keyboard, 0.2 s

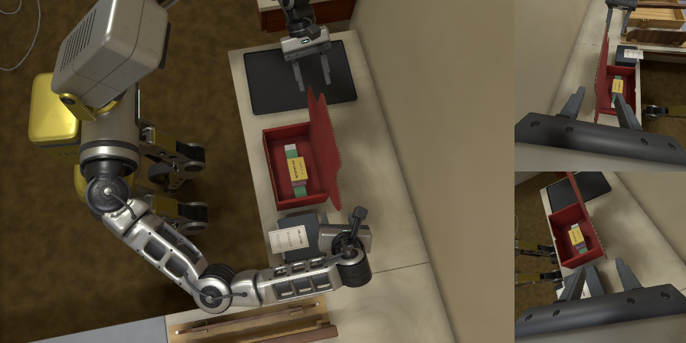R 187 1000 212, 2 77 64, 100 0 -3, 54. L 132 901 528, 27 69 -67, -96 21 -18, 54. Base. Camera 1204, -1 95 32, 100 1 0

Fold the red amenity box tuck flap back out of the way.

R> f11 w10 L> d3 f10 s9
